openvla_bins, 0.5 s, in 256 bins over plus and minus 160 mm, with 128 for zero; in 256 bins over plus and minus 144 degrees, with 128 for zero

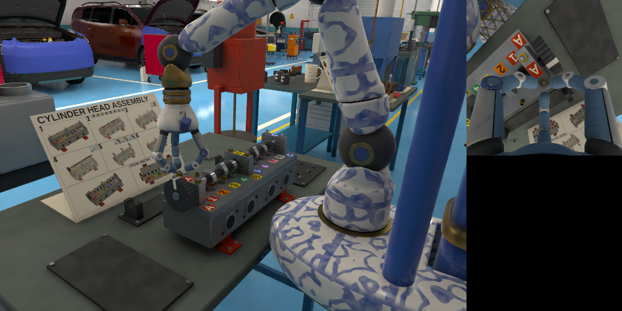R -121 33 770, 0 97 23, -98 -5 19, 23, tips 0 -20 132, 17 9 133, -16 10 133. Base. Camera 507, 2 -93 -37

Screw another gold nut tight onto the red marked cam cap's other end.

128 119 111 131 118 123 82 128 119 129 136 133 128 120 132 128 128 128 128
